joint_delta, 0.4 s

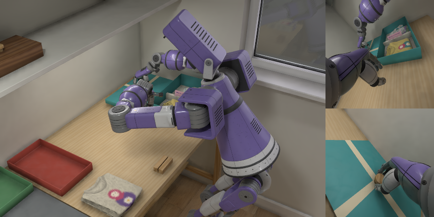R joints 91 41 -63 43 91 -49 -35, 674 -361 65, 2 0 -100, 92 40 2, 18, tips 15 32 123, 25 67 125, 5 63 124, -10 42 56. L joints 106 25 -91 108 63 -49 24, 454 -97 143, 3 -6 -100, -41 91 -7, 30, tips 15 -24 124, 21 -69 125, 4 -70 126, -13 -70 122. Torso joints 422. Base. Camera -440 1374 1281, 41 -73 -55, -87 -49 0

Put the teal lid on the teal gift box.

R531517511525501447496485t503526489i496484495m501487495r499501500 L500500500501499500500499t500500500m500499500r500500500 B500500500
